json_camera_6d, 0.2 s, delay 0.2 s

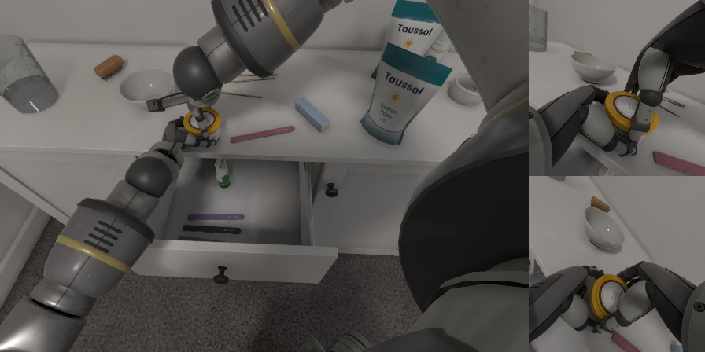R -137 -123 583, 0 57 82, -31 -78 54, 80, tips 13 -4 104, 18 90 104, 3 87 105, -10 83 102, -23 82 89. L -145 -101 611, 61 -20 76, 68 62 -38, 65, tips 12 1 104, 20 -77 106, 5 -76 105, -9 -36 47, -18 -36 42. Camera 672, 0 -57 -83
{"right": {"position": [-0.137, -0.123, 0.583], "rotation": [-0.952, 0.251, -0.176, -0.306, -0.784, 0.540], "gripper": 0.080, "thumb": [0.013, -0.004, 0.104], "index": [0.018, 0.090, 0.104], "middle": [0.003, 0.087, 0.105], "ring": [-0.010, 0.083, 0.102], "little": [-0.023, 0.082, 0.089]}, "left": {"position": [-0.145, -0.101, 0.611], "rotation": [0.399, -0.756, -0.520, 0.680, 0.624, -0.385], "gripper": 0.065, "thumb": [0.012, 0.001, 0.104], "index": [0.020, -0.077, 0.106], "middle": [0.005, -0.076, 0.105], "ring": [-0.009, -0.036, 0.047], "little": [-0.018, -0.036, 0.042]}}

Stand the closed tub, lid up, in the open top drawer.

{"right": {"position": [-0.137, -0.124, 0.581], "rotation": [-0.952, 0.251, -0.175, -0.306, -0.782, 0.543], "gripper": 0.061, "thumb": [0.014, 0.036, 0.102], "index": [0.017, 0.068, 0.108], "middle": [0.004, 0.072, 0.105], "ring": [-0.010, 0.077, 0.103], "little": [-0.024, 0.082, 0.089]}, "left": {"position": [-0.145, -0.101, 0.611], "rotation": [0.398, -0.756, -0.520, 0.681, 0.623, -0.384], "gripper": 0.050, "thumb": [0.014, -0.023, 0.103], "index": [0.018, -0.064, 0.106], "middle": [0.005, -0.066, 0.104], "ring": [-0.009, -0.036, 0.046], "little": [-0.018, -0.036, 0.042]}}
